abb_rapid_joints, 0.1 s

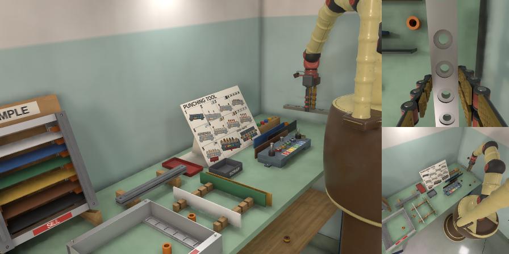R joints 27 55 25 55 1 45 129, 695 -332 933, 0 1 -100, 39 -92 0, 40. Torso joints 416. Base. Camera -640 997 1483, 86 -40 -33, -44 -89 -7
MoveAbsJ [26.8,54.6,24.9,54.9,0.7,45.0,129.4], vmax, fine, tool0;
g_MoveTo 39.6;
Set_torso [416.3];
Set_base [0.0,0.0,0.0];

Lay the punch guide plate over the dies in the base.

MoveAbsJ [25.7,49.9,26.3,59.0,0.4,44.8,115.4], vmax, fine, tool0;
g_MoveTo 30.0;
Set_base [0.2,-0.1,0.0];
